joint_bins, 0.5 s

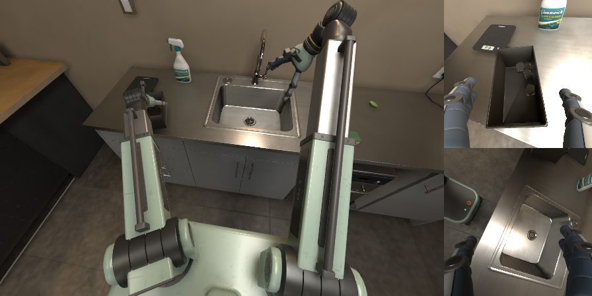R joints 4 115 225 27 -108 -23, 659 -111 1237, 10 42 -90, 86 42 30, 126, tips 0 -75 146, 12 74 147, -12 74 147. L joints 28 94 84 5 -48 71, 659 474 1055, 67 28 -68, 25 -96 -15, 126, tips 0 75 145, 12 -74 147, -12 -74 147. Torso joints 676. Camera 32 12 1637, 57 9 -81, 16 -99 0

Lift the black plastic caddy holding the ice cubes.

128 128 128 128 128 128 255 128 128 128 128 128 128 128 128 128 134 125 126 144 134 132 255 128 128 128 128 128 128 128 128 128 128
